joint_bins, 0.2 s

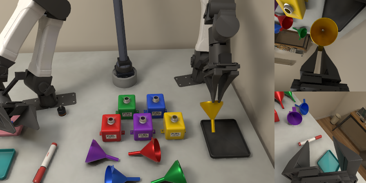R joints -56 -28 158 27 28 76, 290 -335 916, 83 34 -43, 55 -60 58, 75. L joints 21 -24 124 36 95 6, 347 202 955, 68 -16 -72, 22 98 -1, 14. Camera 848 -146 1459, -75 17 -64, 23 97 -1

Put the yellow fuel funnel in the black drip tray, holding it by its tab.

128 128 128 128 128 128 255 110 105 168 83 116 114 13
